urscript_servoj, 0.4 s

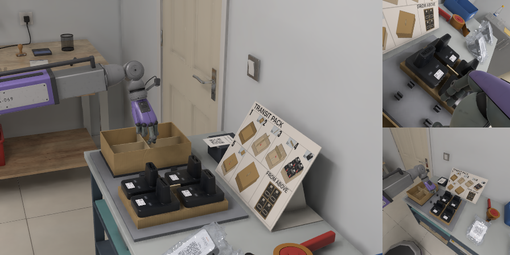R joints -4 95 140 -23 -89 85, 706 -12 180, 2 24 -97, 17 -96 -23, 36, tips 15 22 122, 23 73 123, 7 73 122, -9 31 78, -18 32 70. Torso joints 699. Base. Camera 300 -1662 945, 30 87 -40, 95 -31 2
servoj([-0.0700, 1.6529, 0.140, -0.4035, -1.5525, 1.4802])
rq_move(155)
set_thumb([0.015, 0.022, 0.122])
set_index([0.023, 0.073, 0.123])
set_middle([0.007, 0.073, 0.122])
set_ring([-0.009, 0.031, 0.078])
set_little([-0.018, 0.032, 0.070])
set_torso([0.699])
set_base([0.000, 0.000, 0.0000])

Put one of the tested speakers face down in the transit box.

servoj([0.0114, 1.6460, 0.173, -0.3437, -1.7876, 2.0246])
set_thumb([0.015, 0.022, 0.121])
set_index([0.023, 0.074, 0.123])
set_ring([-0.009, 0.031, 0.077])
set_little([-0.018, 0.033, 0.071])
